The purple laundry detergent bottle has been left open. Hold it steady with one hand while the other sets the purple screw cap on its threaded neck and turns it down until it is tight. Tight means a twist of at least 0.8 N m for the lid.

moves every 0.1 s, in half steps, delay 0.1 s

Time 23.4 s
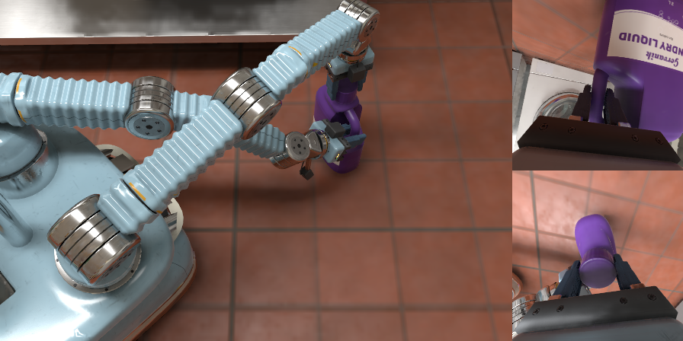C560 R544773459500600501594499534057e490704401 L555797446575545548446500584026e441730418

hold
hold
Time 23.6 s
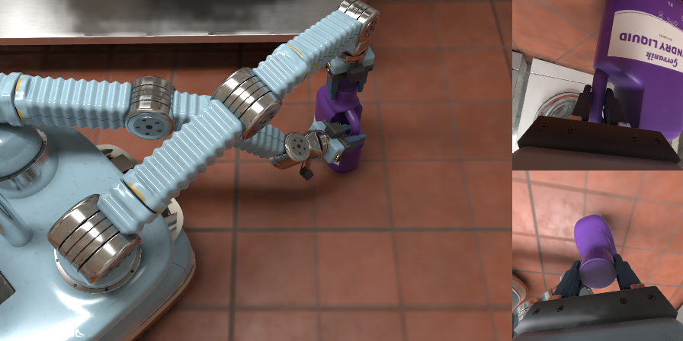C560 R545773459501600501595499530057e490704401 L554797446575545548446500584026e441730418

R492500499497512501521 L504496508500498500515
hold
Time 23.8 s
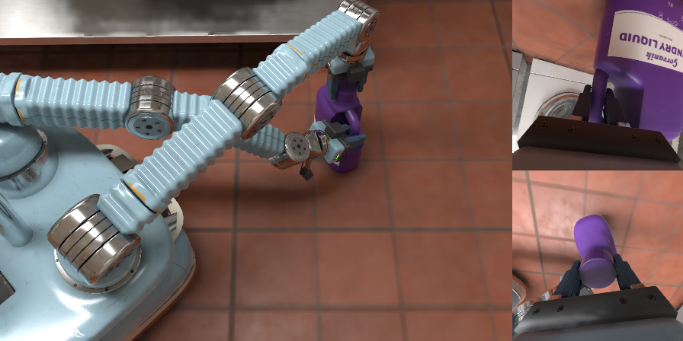C560 R544773459500600501596500529058e490704401 L555797446575545548446500584028e441730418

L502496507
hold
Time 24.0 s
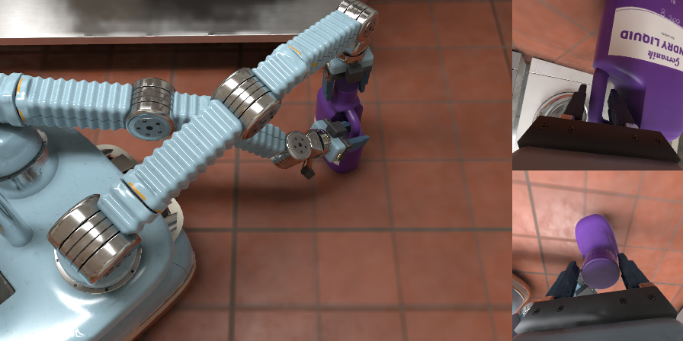C560 R544773459500600500597500526078e489704401 L555798447575545548446500584041e441732419

R496476499 L486488491
R496442499 L468476478
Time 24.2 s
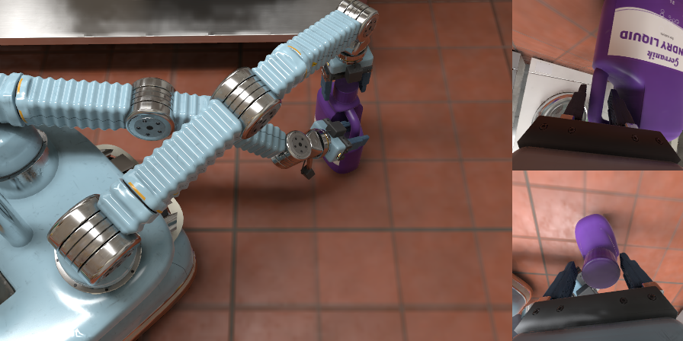C560 R544772459500600500597500525078e489704401 L554797446575546549445500584041e441730418

R491408490 L446462466
R478392477 L433456461
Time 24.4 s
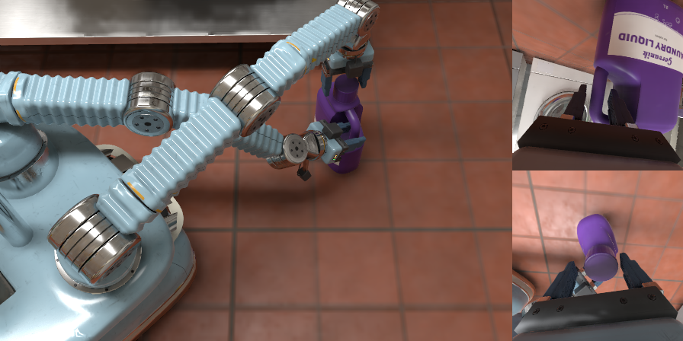C560 R543764459500600500597500525078e489699400 L550794443575545548446500584041e442719415

R467396467 L435458462
R460414462 L448466469
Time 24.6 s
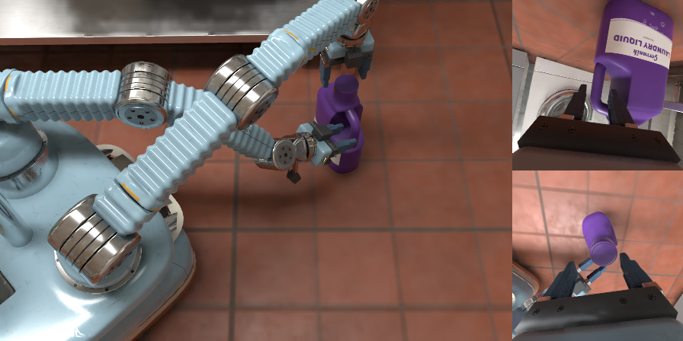C560 R540754456500600500597500525078e487687396 L543790439575545548446500584041e441708412

R461434465e487418453 L465478479
R466448469
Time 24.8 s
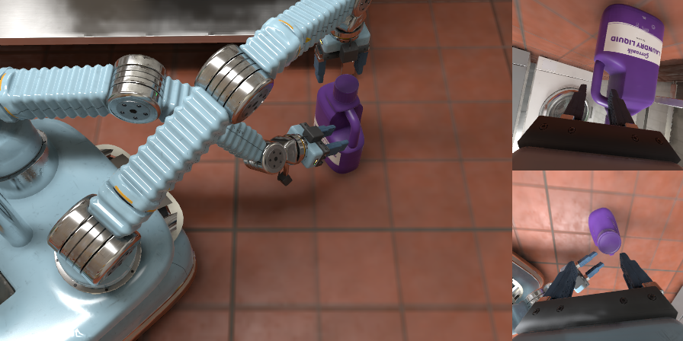C560 R536747452500600500597500525078e485678391 L540788437575545548446500584041e440703410

R478464479 L494494498
R489482490
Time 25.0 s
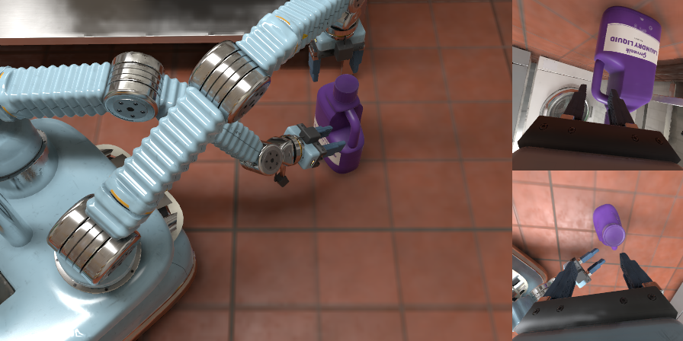C560 R535744450500600500597500525078e485675389 L539788436575545549445500584041e440703410

hold
hold
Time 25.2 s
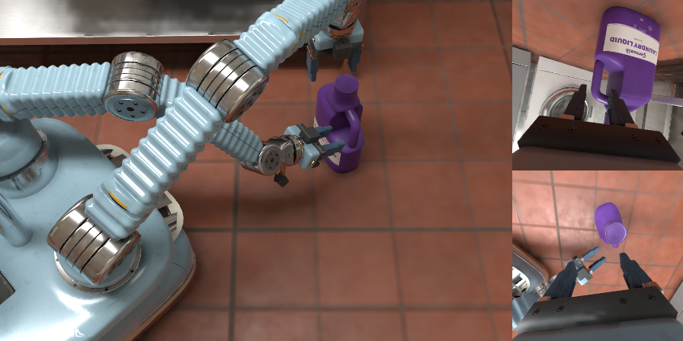C560 R534743450500600500597500525078e484672388 L539788437575545549445500584041e440703410

hold
R498496499
hold
L498494499
hold
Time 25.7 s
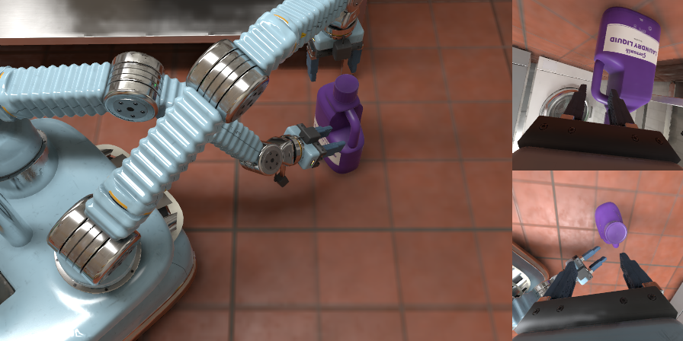C560 R534743449500600500597500525078e484672388 L539788437575546549445500584041e440703410

hold
L500496500
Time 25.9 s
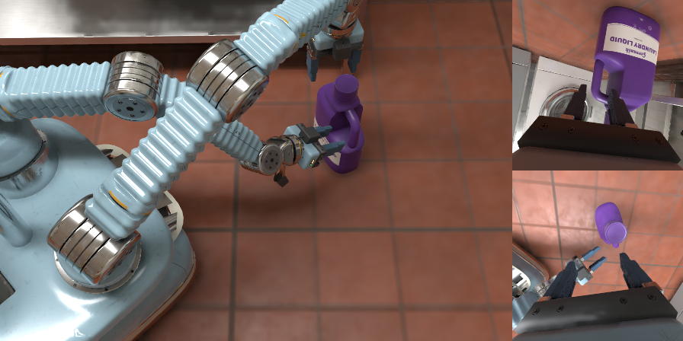C560 R534743449500600500597500525078e484672388 L539787436575545549445500584041e440702410

hold
hold
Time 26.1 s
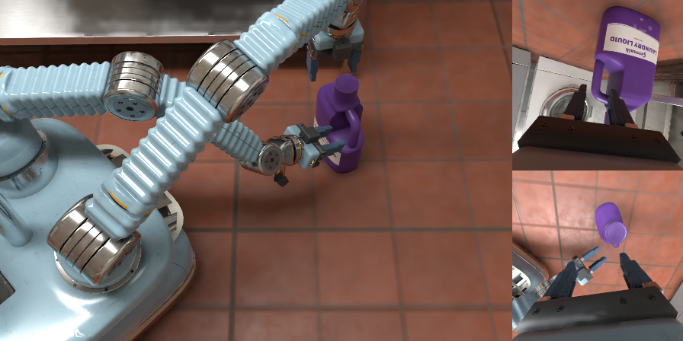C560 R534743449500600500597500525078e484672388 L539787436575546549445500584041e440702410

hold
hold
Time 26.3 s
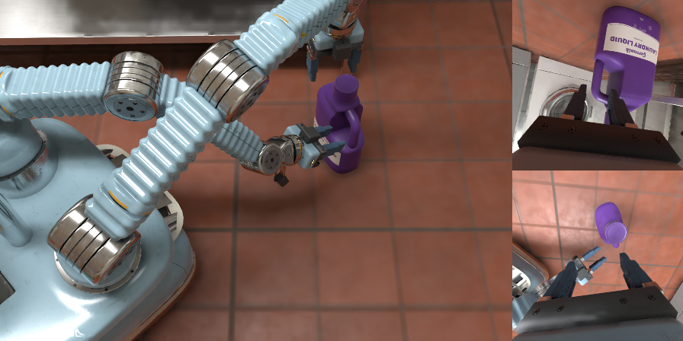C560 R534743449500600500597500525078e484672388 L539787436575546549445500584041e440702410

hold
hold
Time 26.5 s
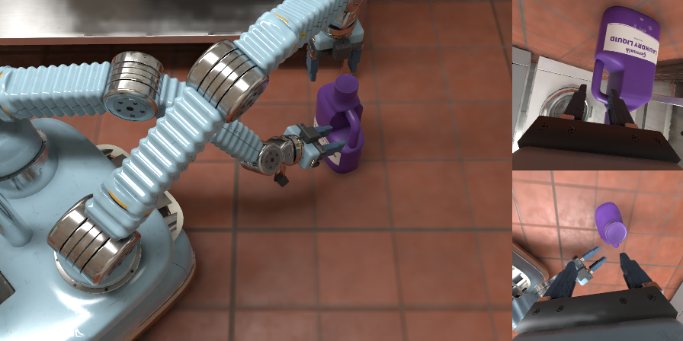C560 R534743449500600500597500525078e484672388 L539787436575546549445500584041e440702410

done
